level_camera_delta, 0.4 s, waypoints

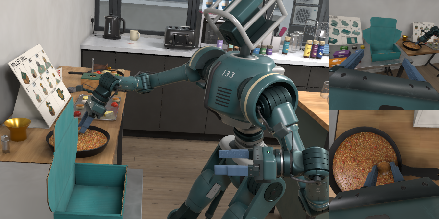R -276 575 1296, -46 87 -17, -34 1 94, 37. L 168 399 763, -96 17 21, 24 15 96, 110. Base. Camera 621, 3 34 94, 100 -8 0

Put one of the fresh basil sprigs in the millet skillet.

R500500500500500500515 L500500500 B500500500
